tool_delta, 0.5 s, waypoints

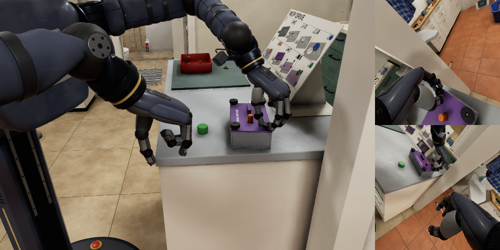R -47 280 449, 0 100 0, 91 0 43, 27, tips 15 17 124, 15 75 125, 6 43 74, -10 41 66, -21 39 59. L 183 337 662, 0 100 1, -79 -1 61, 15, tips 16 -31 124, 24 -62 125, 6 -61 125, -10 -41 59, -21 -40 53. Base. Camera 1286, -2 45 89, 100 4 0

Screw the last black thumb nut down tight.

R500500500500500500499t500500500i500500500m500500500l500499499 L498499499501500580485t499484495i498510497m500507497r499499497l500499498 B500500500
